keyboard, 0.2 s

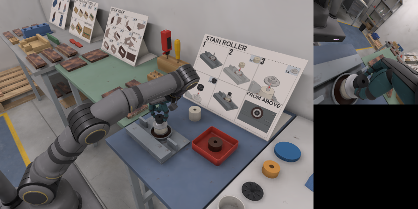R -39 538 635, 0 100 0, -86 0 52, 19, tips 13 17 105, 12 61 105, 6 36 62. Base. Camera 630, -5 60 80, 100 9 0

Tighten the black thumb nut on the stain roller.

> f1 e12 x3 thumb 0 -2 0 index 0 -4 0
